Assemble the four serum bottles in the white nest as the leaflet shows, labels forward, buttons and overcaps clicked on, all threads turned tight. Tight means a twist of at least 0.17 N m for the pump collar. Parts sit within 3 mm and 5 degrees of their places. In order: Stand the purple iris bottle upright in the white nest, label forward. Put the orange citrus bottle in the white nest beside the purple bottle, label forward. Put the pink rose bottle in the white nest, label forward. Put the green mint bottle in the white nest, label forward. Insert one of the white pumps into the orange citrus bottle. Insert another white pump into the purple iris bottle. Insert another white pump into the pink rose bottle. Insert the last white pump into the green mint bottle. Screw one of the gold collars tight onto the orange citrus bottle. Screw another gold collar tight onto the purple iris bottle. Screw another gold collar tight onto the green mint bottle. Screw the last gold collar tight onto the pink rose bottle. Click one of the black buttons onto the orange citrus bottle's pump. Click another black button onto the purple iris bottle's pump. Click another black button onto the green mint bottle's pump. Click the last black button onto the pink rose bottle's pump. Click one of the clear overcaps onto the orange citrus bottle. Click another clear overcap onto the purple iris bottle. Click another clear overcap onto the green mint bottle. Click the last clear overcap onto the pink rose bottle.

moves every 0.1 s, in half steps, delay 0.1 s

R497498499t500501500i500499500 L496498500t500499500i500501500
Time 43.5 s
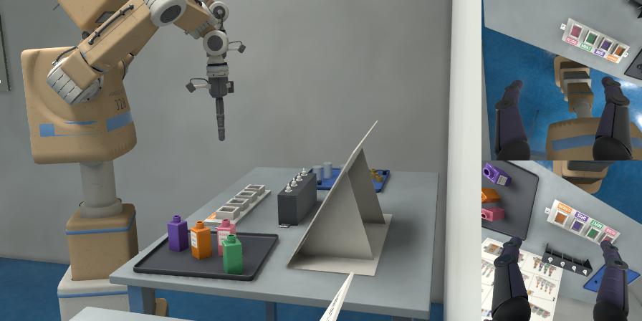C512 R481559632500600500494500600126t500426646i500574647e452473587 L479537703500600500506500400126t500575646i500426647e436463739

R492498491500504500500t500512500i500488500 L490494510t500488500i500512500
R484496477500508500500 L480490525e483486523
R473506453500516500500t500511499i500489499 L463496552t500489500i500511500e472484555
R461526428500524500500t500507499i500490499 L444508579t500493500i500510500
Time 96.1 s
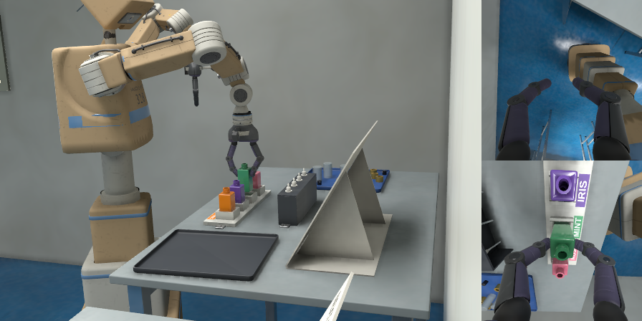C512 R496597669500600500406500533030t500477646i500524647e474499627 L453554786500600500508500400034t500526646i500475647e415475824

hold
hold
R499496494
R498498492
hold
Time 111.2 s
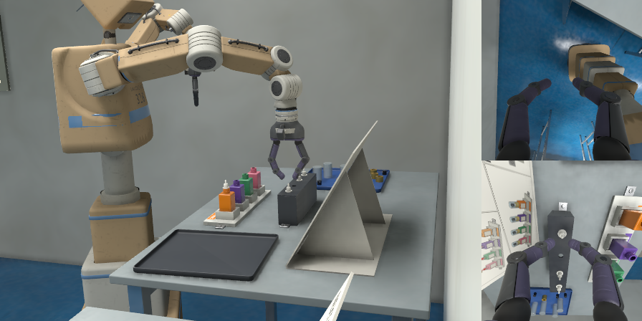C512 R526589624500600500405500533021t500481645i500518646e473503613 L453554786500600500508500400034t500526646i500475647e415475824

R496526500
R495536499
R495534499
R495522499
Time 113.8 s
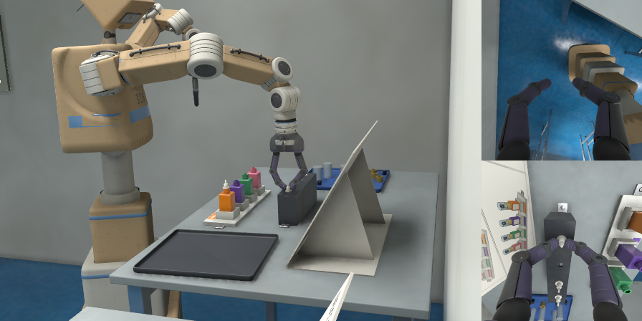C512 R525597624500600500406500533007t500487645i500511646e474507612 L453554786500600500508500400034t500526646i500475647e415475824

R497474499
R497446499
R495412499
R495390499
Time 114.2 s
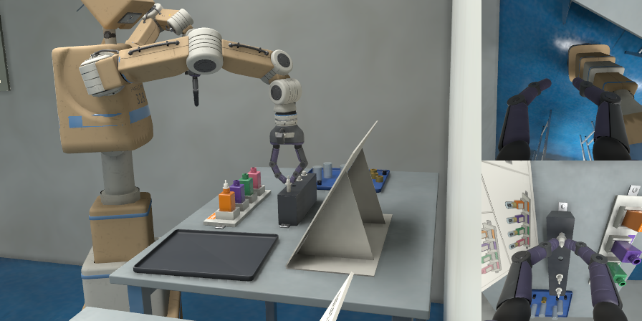C512 R525587624501600500406500533007t500487645i500511646e473501612 L453554786500600500508500400034t500526646i500475647e415475824

R492400502
R486422508
R459454526499502503500
R428476547e476464466
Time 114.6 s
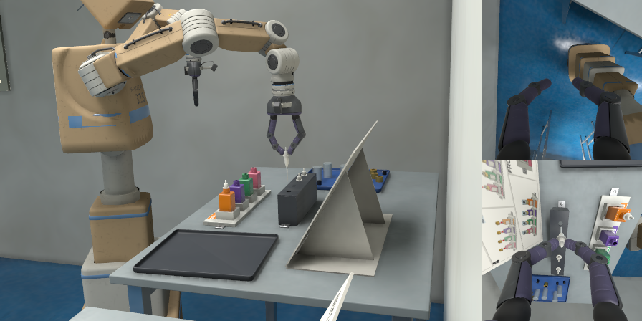C512 R522570627500600500406500533007t500487645i500511646e470491612 L453555786500600500508500400034t500526646i500475647e415475824

R403492563500500500500e472462459
R390500573e477474467
R390508577e488490484
R399516572e495490503
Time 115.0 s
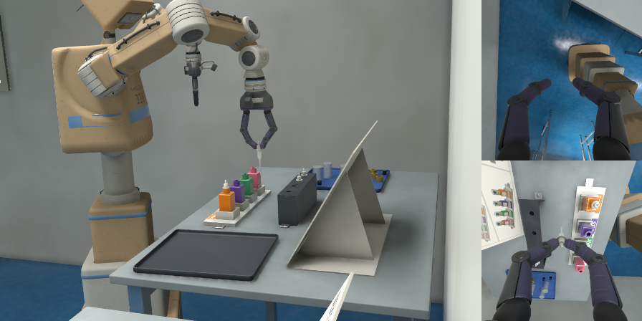C512 R504570639501600500406501533007t500487645i500511646e465485604 L453554786500600500508500400034t500526646i500475647e415475824

R421520555e502494511
R445520537e507502512
R471512517
R489504504
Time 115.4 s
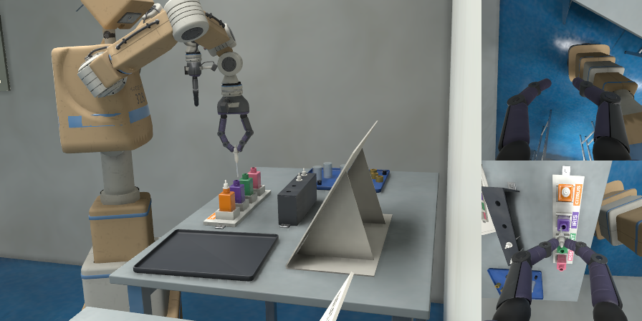C512 R490574650501600500406501533007t500487645i500511646e464484605 L453554786500600500508500400034t500526646i500475647e415475824

hold
hold
hold
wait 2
R499498498
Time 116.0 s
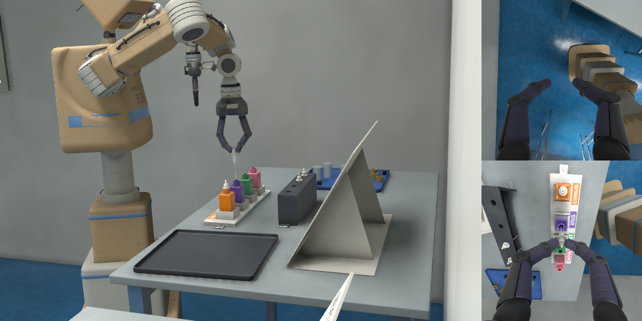C512 R489574650500600500406500533007t500487645i500511646e465484605 L453554786500600500508500400034t500526646i500475647e415475824

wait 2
R497498499
hold
R497502499
R497510499
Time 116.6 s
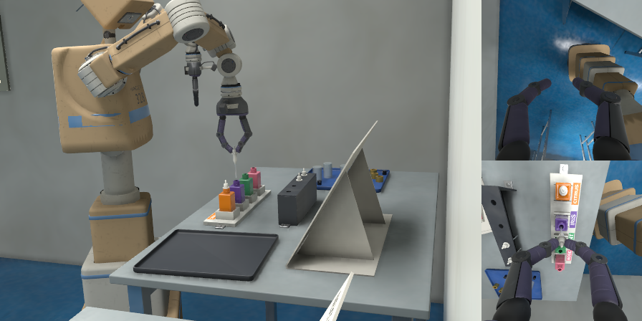C512 R489574650500600500406500533007t500487645i500511646e465484605 L453554786500600500508500400034t500526646i500475647e415475824

R497522499
R497538499
R499550498
R499558498500500500500
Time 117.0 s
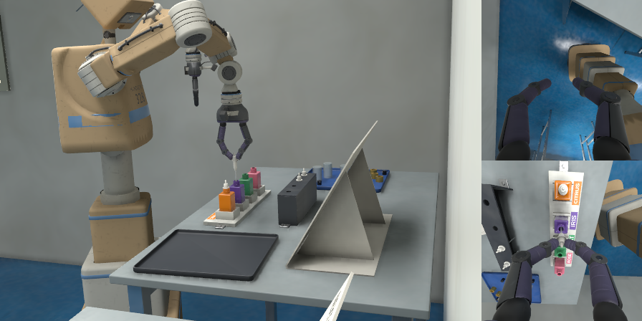C512 R489581650500600500406500533007t500487645i500511646e466487606 L453554786500600500508500400034t500526646i500475647e415475824

R497554499
R497544499
R497532499
R498522497
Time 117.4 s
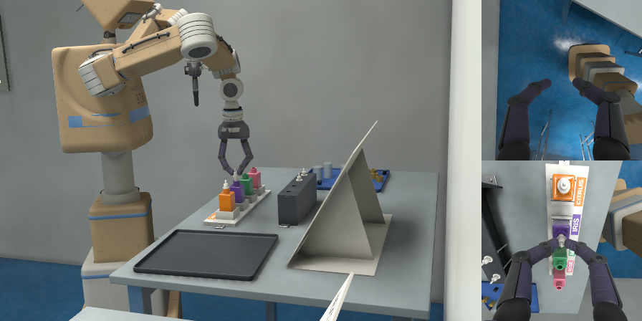C512 R489592650500600500406500533007t500487645i500511646e470495607 L453554786500600500508500400034t500526646i500475647e415475824

R498514497
hold
R497500499
hold
hold
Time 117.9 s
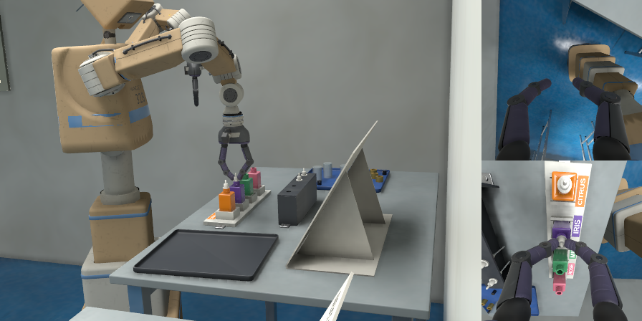C512 R489594650500600500406500533008t500487645i500511646e471497607 L453554786500600500508500400034t500526646i500475647e415475824

Rt500504499i500494498
Rt500501500i500499500
Rt500498500i500502500
Rt500496500i500504500
Rt500494500i500507500
Rt500494500i500507500
Rt500497500i500505500
hold
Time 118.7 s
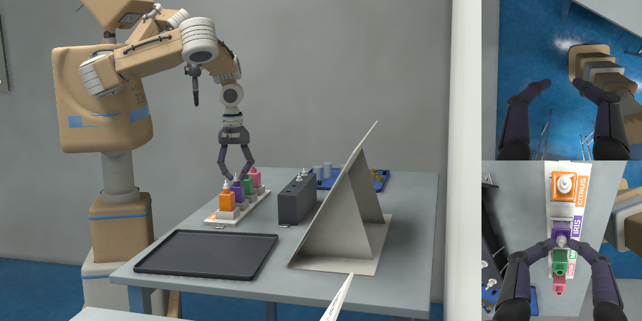C512 R489595650500600500406500533020t500481645i500517646e471497607 L453555786500600500508500400034t500526646i500475647e415475824

hold
Rt500500501
R497486499
R497466499
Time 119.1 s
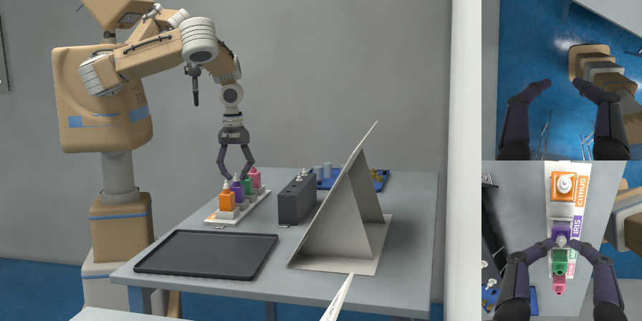C512 R489594650500600500406500533023t500480646i500520646e470497607 L453555786500600500508500400034t500526646i500475647e415475824

R488450486e483464487
R472442468
R454434444
R436426421
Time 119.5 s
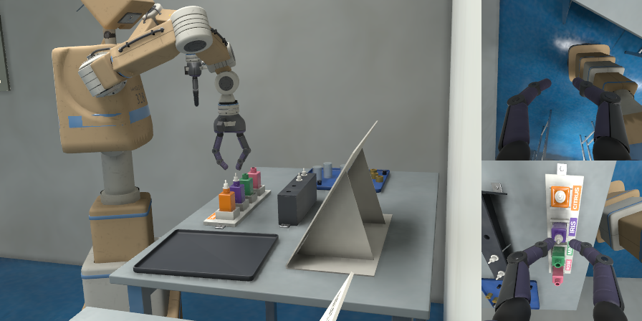C512 R484582644501600500406500533023t500480646i500520646e464489599 L453555786500600500508500400034t500526646i500475647e415475824

R426428411
R421432407
R432448419
R448466438e437494446
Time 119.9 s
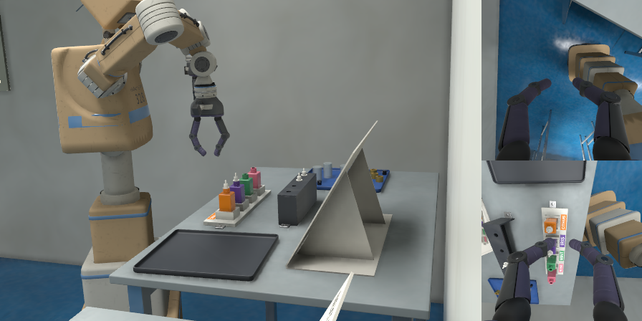C512 R471570628501600501406501533023t500480646i500520646e451485583 L453554786500600500508500400034t500526646i500475647e415475824

R468484465e463492475
R485494486
hold
hold
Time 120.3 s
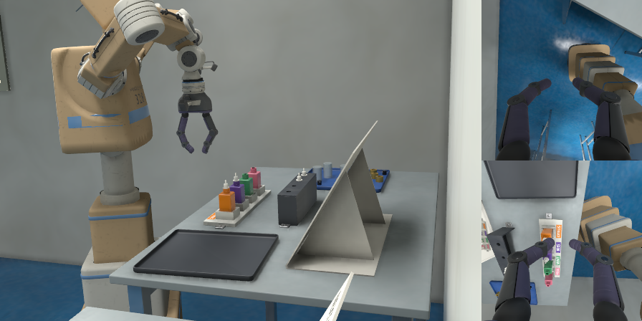C512 R466567622500600500406500533023t500480646i500520646e441484575 L453554786500600500508500400034t500526646i500475647e415475824

hold
B500500498
B501502493
B502504484
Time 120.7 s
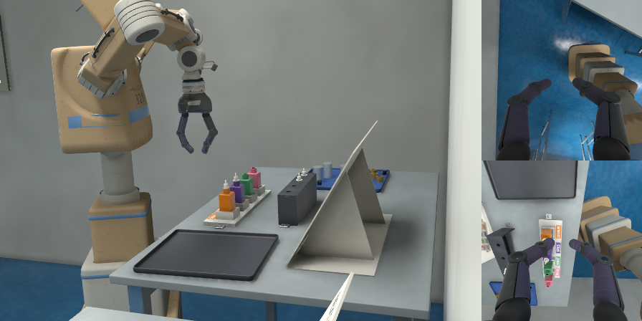C512 R465567621500600500406500534023t500480646i500520646e441484575 L454554785500600500507500400034t500526646i500475647e416475824

B503506475
B504508466
B505510459
B506511451
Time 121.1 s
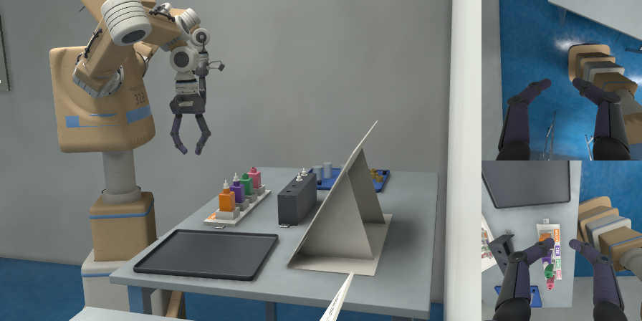C512 R460567618500600500409500541023t500480646i500520646e434484575 L462554783500600500499500400034t500526646i500475647e425475824

B507512445
B508514437
B509516432
B510517428
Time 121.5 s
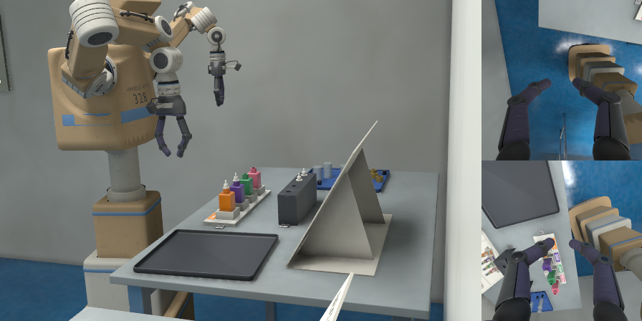C512 R447567613500600500418500558023t500480646i500520646e411484576 L480554775500600500480500402034t500526646i500475647e454475821

B511518422
B511518420
B511519418
B511519416
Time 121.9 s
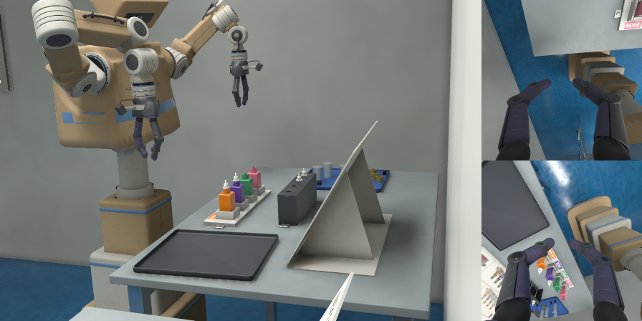C512 R430567611500600500434500575023t500480646i500520646e386484583 L500554760500600500457500410034t500526646i500475647e486475811

B511519415
B511519414
B511519415
B511519419
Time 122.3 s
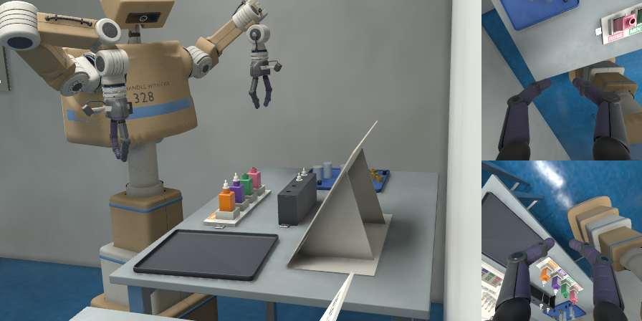C512 R414567612500600500452500588023t500480646i500520646e368484592 L515554742500600500439500421034t500526646i500475647e509475798

B511518421
B510517425
B509516430
B508515437
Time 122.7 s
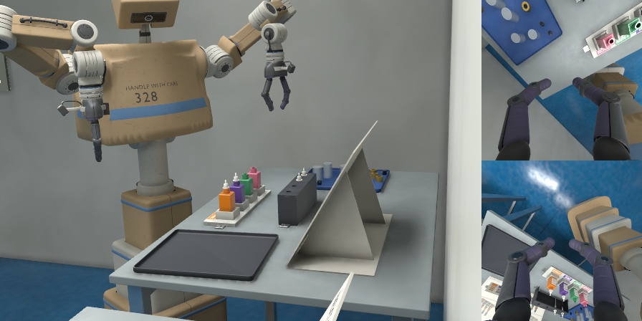C512 R399567617500600500473500596023t500480646i500520646e349484608 L526555721500600500423500437034t500526646i500475647e533475776

B508513442
B507512449
B505510457
B504508464
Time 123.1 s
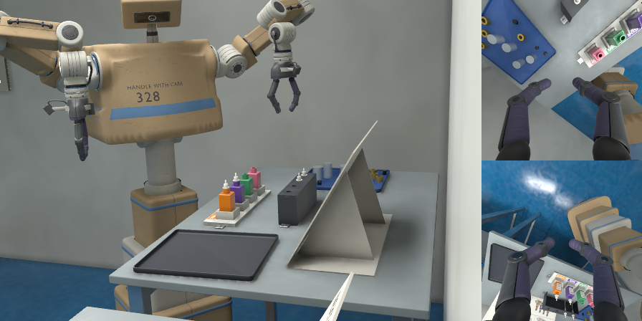C512 R388567623500600500491500600023t500480646i500520646e335484626 L531555703500600500413500451034t500526646i500475647e550475753

R498496504 B503506473
B503504482
B501502491
hold
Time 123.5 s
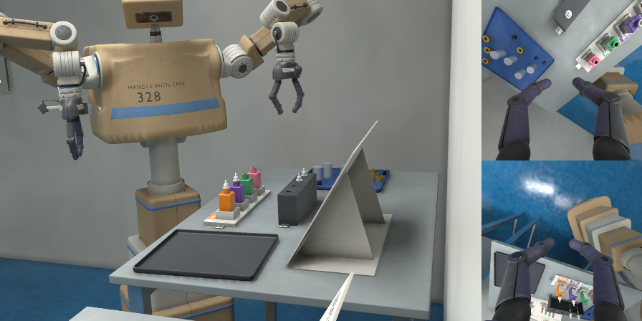C512 R384567625500600500497500600023t500480646i500520646e332484631 L532554697500600500410500457034t500526646i500475647e554475746

hold
hold
hold
L500500500t500499500i500501500
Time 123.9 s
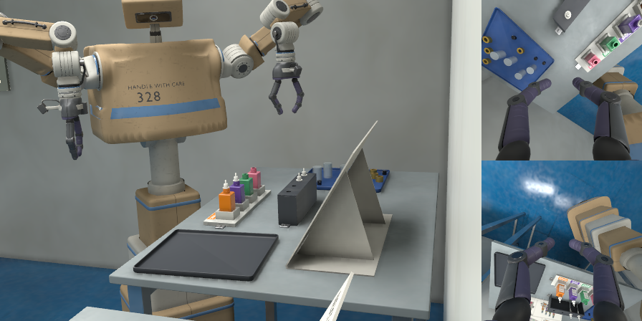C512 R384567626500600500496500600023t500480646i500520646e332484631 L532554697500600500410500457034t500526646i500475647e553475746

L504508486t500495500i500505500
L508520470
L513544446t500495500i500505500
L519568429t500496499i500506498
